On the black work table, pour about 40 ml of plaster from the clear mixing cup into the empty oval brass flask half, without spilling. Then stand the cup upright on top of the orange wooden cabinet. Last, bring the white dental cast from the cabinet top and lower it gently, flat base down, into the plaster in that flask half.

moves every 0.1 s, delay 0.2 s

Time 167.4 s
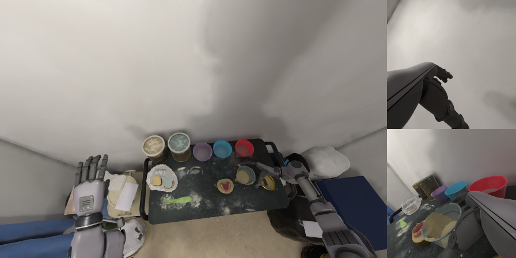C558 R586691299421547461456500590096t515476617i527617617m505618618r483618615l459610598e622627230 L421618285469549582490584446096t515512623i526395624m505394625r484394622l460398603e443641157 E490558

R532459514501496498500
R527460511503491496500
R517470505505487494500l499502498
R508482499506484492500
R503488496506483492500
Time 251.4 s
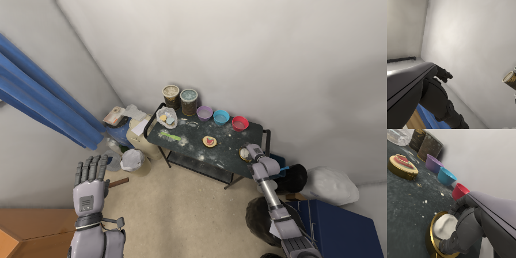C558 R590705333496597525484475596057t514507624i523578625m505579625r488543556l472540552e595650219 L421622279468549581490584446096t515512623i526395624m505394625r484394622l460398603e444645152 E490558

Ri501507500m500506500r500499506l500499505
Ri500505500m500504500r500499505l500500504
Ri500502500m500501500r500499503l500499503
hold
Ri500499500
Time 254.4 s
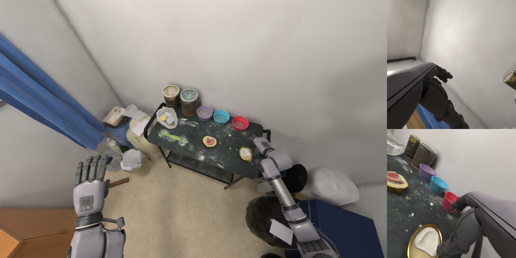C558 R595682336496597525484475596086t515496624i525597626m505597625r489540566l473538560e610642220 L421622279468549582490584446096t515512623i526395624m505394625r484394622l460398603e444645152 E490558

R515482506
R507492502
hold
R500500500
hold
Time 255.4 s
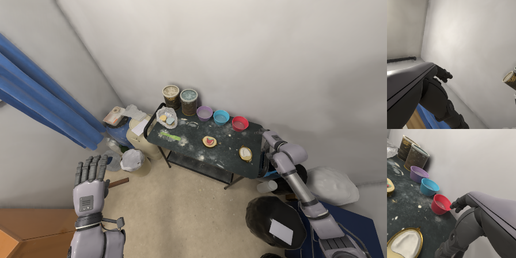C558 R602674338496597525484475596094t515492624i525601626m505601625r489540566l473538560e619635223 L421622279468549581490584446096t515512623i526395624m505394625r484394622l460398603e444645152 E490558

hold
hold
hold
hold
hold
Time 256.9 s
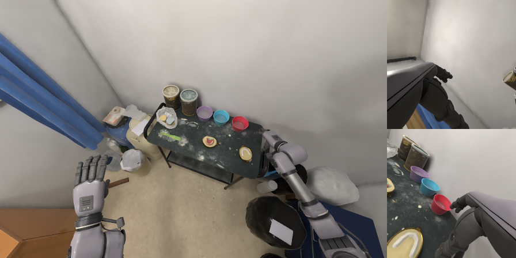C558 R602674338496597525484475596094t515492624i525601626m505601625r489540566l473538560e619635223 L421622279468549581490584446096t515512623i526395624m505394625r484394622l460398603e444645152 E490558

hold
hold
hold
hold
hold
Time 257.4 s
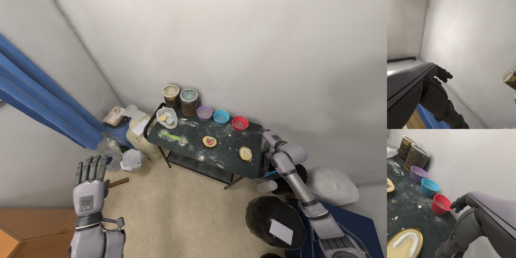C558 R602674338496597525484475596094t515492624i525601626m505601625r489540566l473538560e619635223 L421622279468549581490584446096t515512623i526395624m505394625r484394622l460398603e444645152 E490558

hold
hold
hold
hold
hold
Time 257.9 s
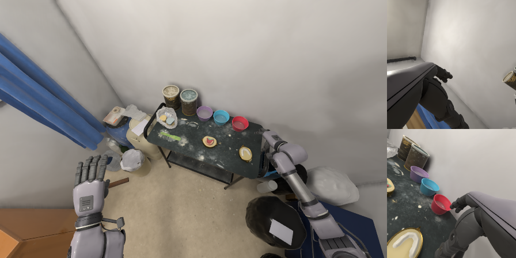C558 R602674338496597525484475596094t515492624i525601626m505601625r489540566l473538560e619635223 L421622279468549581490584446096t515512623i526395624m505394625r484394622l460398603e444645152 E490558

hold
hold
hold
hold
hold
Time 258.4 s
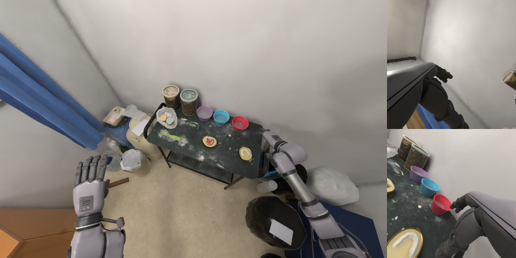C558 R602674338496597525484475596094t515492624i525601626m505601625r489540566l473538560e619635223 L421622279468549581490584446096t515512623i526395624m505394625r484394622l460398603e444645152 E490558

done
